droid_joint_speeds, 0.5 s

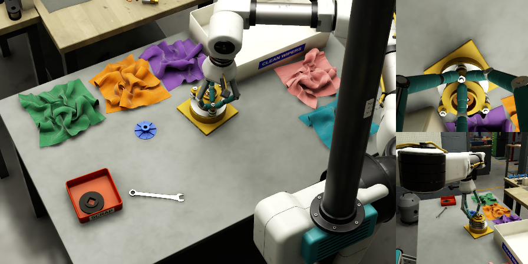R joints 99 36 -95 93 -98 82 -163, 603 -96 91, 9 -2 -100, 74 67 5, 11, tips 0 -11 200, 10 6 200, -10 6 199. Torso joints 194. Base. Camera -283 482 1468, 49 -30 -82, -45 -89 6

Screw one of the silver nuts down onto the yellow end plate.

[-0.03, 0.00, 0.03, -0.01, -0.02, 0.02, 0.59, 1.00, 0.000, 0.015, -0.005, -0.016, -0.011, -0.007, 0.018, -0.009, -0.006, 0.000, 0.000, 0.000, 0.000]
